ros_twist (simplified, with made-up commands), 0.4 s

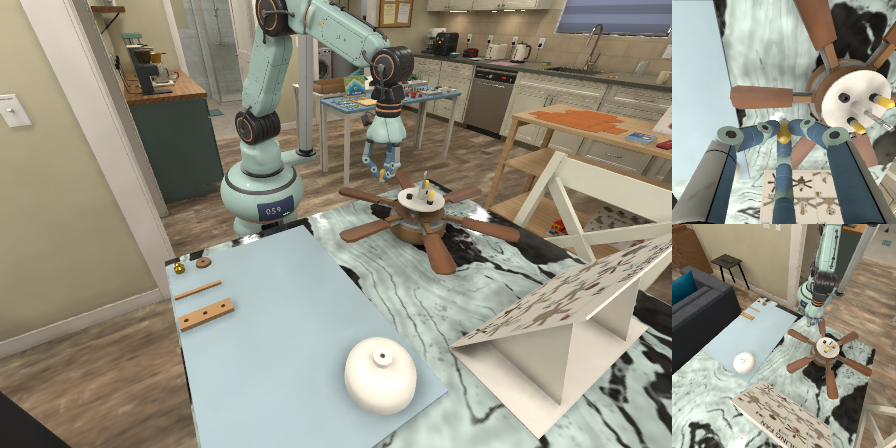R 475 171 233, 1 0 -100, 49 87 0, 11, tips 0 -13 146, 12 7 146, -11 7 146. Base. Camera 1042 -300 574, -71 41 -57, 50 86 0

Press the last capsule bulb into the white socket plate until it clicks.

twist: {linear: {x: -0.015, y: 0.240, z: 0.026}, angular: {x: -0.01, y: -0.01, z: 0.48}}
gripper: {position: 0.000}
thumb: {thumb_x: 0.000, thumb_y: 0.000, thumb_z: 0.000}
index: {index_x: 0.000, index_y: 0.000, index_z: 0.000}
middle: {middle_x: 0.000, middle_y: 0.000, middle_z: 0.000}
cmd_vel: {linear: {x: 0.000, y: 0.000}, angular: {z: 0.000}}
